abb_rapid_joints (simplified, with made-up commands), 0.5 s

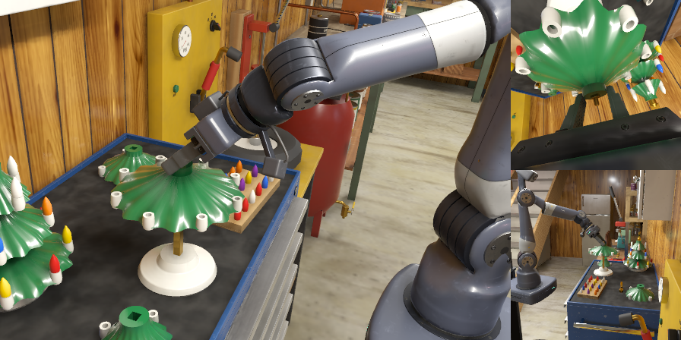R joints -42 9 97 -39 42 58, 469 246 206, 71 8 -70, -10 99 1, 37. Torso joints 524. Base. Camera 89 762 529, 40 -79 -46, -87 -49 9
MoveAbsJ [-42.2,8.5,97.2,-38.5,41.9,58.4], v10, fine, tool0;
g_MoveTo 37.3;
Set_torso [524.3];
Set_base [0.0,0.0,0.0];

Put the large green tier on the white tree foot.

MoveAbsJ [-42.2,15.3,105.7,-53.3,31.1,76.9], v200, fine, tool0;
g_MoveTo 28.9;
Set_base [-0.1,-0.2,0.0];
